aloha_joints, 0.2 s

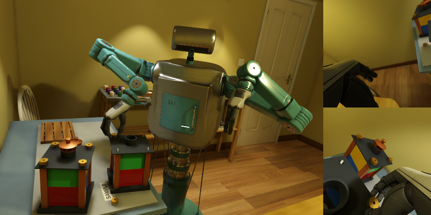R joints 121 26 -119 116 69 -84 123, 495 -145 981, 0 -1 -100, 85 -53 0, 23, tips 15 27 125, 24 65 125, 6 65 125. L joints 61 65 -17 143 76 -109 58, 379 285 1100, 0 0 -100, -100 0 0, 96, tips 15 12 123, 21 -106 124, 4 -106 125. Torso joints 289. Base. Camera 1226 361 1384, -88 -37 -29, -42 90 11
[1.062, 1.138, -0.297, 2.499, 1.318, -1.902, 1.011, 1.00, 0.015, 0.012, 0.123, 0.021, -0.106, 0.124, 0.004, -0.106, 0.125, 2.119, 0.452, -2.078, 2.020, 1.201, -1.461, 2.149, 0.24, 0.015, 0.027, 0.125, 0.024, 0.065, 0.125, 0.006, 0.065, 0.125, 0.289, 0.000, 0.000, 0.000]

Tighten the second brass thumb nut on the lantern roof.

[1.056, 1.139, -0.299, 2.500, 1.313, -1.900, 1.010, 1.00, 0.015, 0.012, 0.123, 0.021, -0.106, 0.124, 0.004, -0.106, 0.125, 2.142, 0.627, -2.120, 2.131, 1.026, -1.173, 1.745, 0.24, 0.014, 0.027, 0.124, 0.024, 0.066, 0.125, 0.006, 0.065, 0.125, 0.291, 0.000, 0.000, 0.000]
